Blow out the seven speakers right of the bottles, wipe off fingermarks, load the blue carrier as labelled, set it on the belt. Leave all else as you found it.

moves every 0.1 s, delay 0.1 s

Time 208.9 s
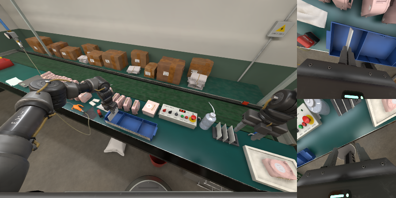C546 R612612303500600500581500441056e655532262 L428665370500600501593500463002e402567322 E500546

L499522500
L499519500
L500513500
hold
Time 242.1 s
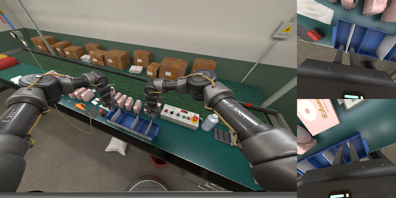C546 R507657356500600500582500442020e553561329 L428655370500600501593500463020e400561321 E500546

R549500490500498500500
R554500489500498500500
R557499488500498500500
R556499488500498500500e553493493
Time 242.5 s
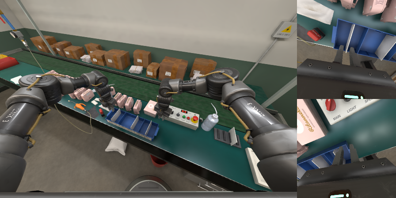C546 R526657352500600500583500444020e572559330 L427655370500600500593500463020e399561321 E500546

R556500488499498500500e551493490
R555500489499497500500e549494487
R556500489500497500500e549494484
R557500489500498500500
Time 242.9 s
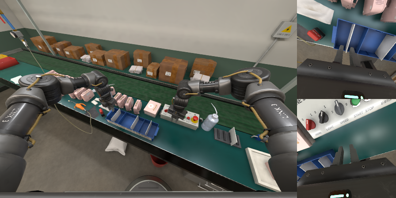C546 R549657348500600500585500447020e594557326 L427655370500600500593500463020e399561321 E500546

R556501488500498500500
R556500488500498500500
R555500488500497500500
R555500488
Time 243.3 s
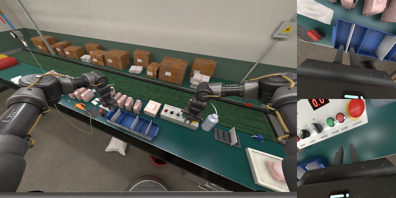C546 R572657343499600500587501450020e614555318 L427655370500600500593500463020e399561321 E500546

R556500489500498499500e536493473
R556500489500498499500
R555500488500497500500
R555500488e534505465
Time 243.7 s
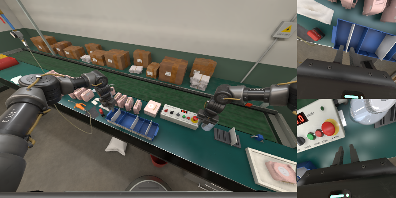C546 R595657339500600500588500453020e629553306 L427655370500600500593500463020e399561321 E500546

R556500489500498500500
R557500488500498499500
R556500489500497500500
R556500488
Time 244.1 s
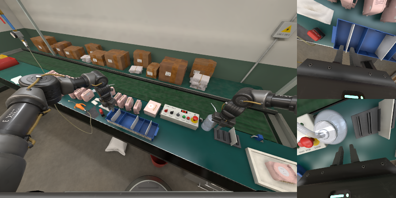C546 R617657335500600500590500456020e642554292 L427655370500600501593500463020e399561321 E500546

R556500489500498500500
R555500489500497499500
R551500490500497499500
R545501491
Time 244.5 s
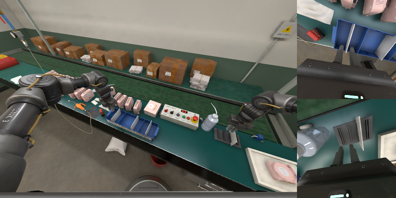C546 R640658330499600500591500460020e649554281 L427655370500600501593500463020e399561322 E500546

R532502493500499500500
R520504495
R509503498
hold
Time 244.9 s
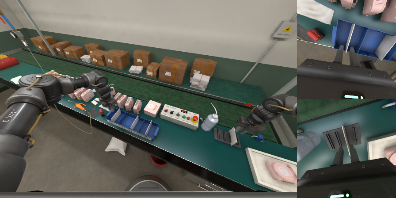C546 R652659328499600500592501461020e651555277 L427655370500600501593500463020e399561321 E500546

hold
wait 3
R499500500
hold
hold
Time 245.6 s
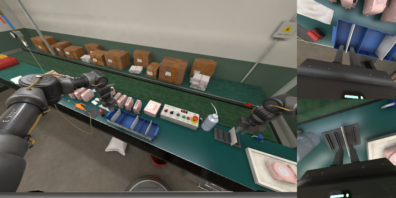C546 R652659328500600500592500461020e651555277 L427655370500600501593500463020e399561321 E500546

hold
R500504500
R500510500500499500500
R499517500
R499520500500498500500
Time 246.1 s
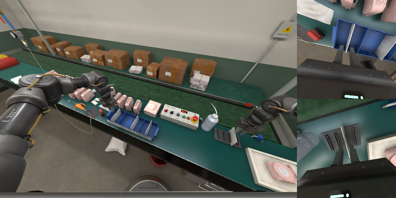C546 R652662328500600500592500461020e651556278 L427655370500600501593500463020e399561321 E500546

R500521500
R500520500
R499517500
R500513500
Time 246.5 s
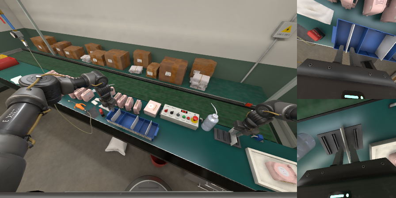C546 R652670328500600500593500463020e649560281 L427655370500600501593500463020e399561321 E500546

R500507500
R500502500
hold
hold
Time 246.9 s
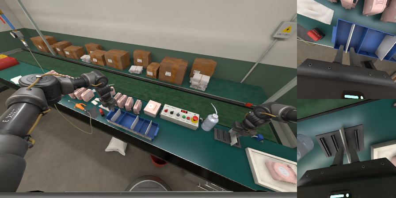C546 R652673328500600500593500463020e648562282 L427655370500600501593500463020e399561321 E500546

hold
R500500500500500500480
hold
hold
hold
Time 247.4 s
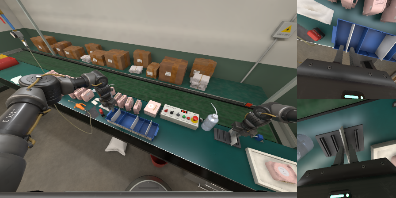C546 R652673328500600500593500463009e648562282 L427655370500600501593500463020e399561321 E500546

hold
hold
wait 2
R500494500
R500487500
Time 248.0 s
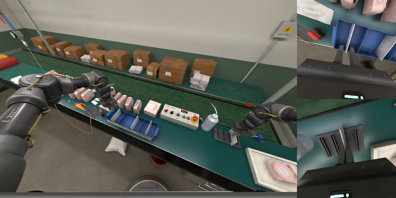C546 R652673328500600500593500463002e648562282 L427655370500600501593500463020e399561321 E500546

R500475500
R500464500
R500454500
R500448500
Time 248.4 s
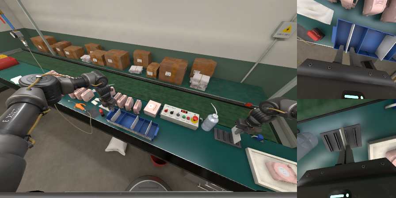C546 R652661328500600500593500463002e651558278 L427655370500600500593500463020e399561321 E500546

R500446500
R499447500
R500447500
R500447500
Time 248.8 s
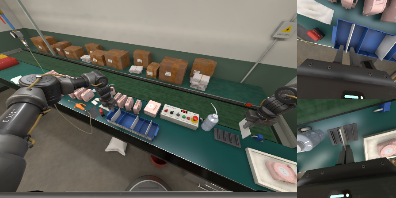C546 R652640328500600500593500463002e654550272 L427655370500600500593500463020e399561321 E500546

R500451500e500480496
R499458500e499478497
R499469500e498483500
R500480500e498486500
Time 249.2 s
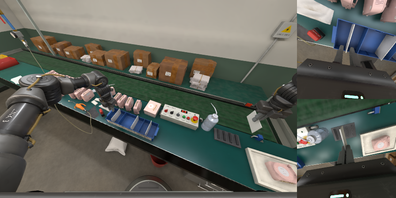C546 R652621328500600500593501463002e654542269 L427655370500600501593500463020e399561322 E500546

hold
R500497500
R500500500
hold
hold
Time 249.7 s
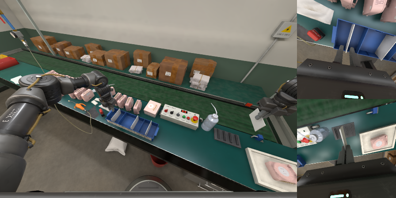C546 R652618328500600500593500463002e654538269 L427655370500600501593500463020e399561321 E500546

B500500503
B500500513
B500500528
R498499501 L498501500 B500500543
